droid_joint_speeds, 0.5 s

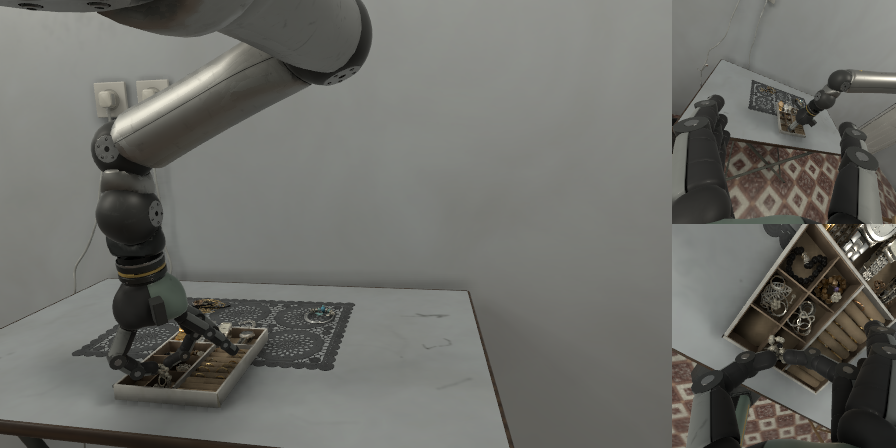R joints 91 55 -115 102 -67 -13 -134, 511 -361 35, 11 -12 -99, -1 -99 12, 6, tips 0 -17 129, 23 91 138, 0 7 130, -23 93 137. L joints 110 57 -131 138 14 -17 -163, 487 0 327, 49 -84 -23, -74 -54 40, 126, tips 0 76 145, 23 -74 147, 0 -74 147, -23 -74 147. Torso joints 701. Camera -135 -221 359, 81 -55 -19, -57 -82 -3

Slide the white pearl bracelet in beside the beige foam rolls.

[-0.01, 0.04, -0.01, 0.08, 0.02, -0.08, 0.08, 1.00, 0.000, 0.000, 0.000, 0.000, 0.000, 0.000, 0.000, 0.000, 0.000, 0.000, 0.000, 0.000, 0.00, 0.00, 0.00, 0.00, 0.00, 0.00, 0.00, 0.00, 0.000, 0.000, 0.000, 0.000, 0.000, 0.000, 0.000, 0.000, 0.000, 0.000, 0.000, 0.000, 0.000]
